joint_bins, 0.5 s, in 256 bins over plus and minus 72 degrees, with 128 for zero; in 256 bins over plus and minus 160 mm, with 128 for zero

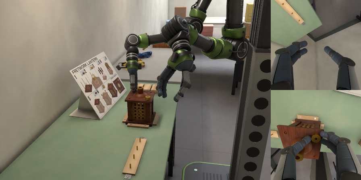R joints -31 22 65 40 -76 104, 504 114 939, -3 1 -100, 19 -98 -2, 25, tips 0 -22 145, 12 20 147, -12 20 146. L joints 46 -14 129 -47 -89 -85, 272 558 1105, 25 43 -87, -78 62 9, 46, tips 0 32 146, 12 -31 146, -12 -31 147. Torso joints 810. Base. Camera 198 1335 1441, 22 -90 -38, -97 -23 -3

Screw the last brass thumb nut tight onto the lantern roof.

121 153 87 96 86 35 52 128 128 128 128 128 128 128 128 128 128 128 128 128 128 128 93 128 128 128 128 128 128 128 128 128 128 128 128 128
